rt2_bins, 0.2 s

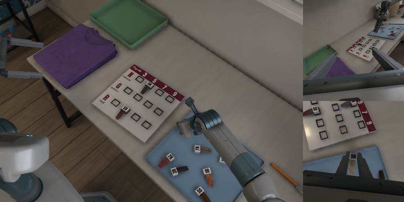R 618 -83 61, 20 45 -87, 91 -41 0, 27. L 371 457 258, 74 -58 -34, -65 -75 -14, 128. Base. Camera 100 -334 1103, 42 34 -84, 66 -75 2

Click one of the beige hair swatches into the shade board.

0 139 147 134 128 129 87 255 128 128 128 128 128 128 0 128 128 128
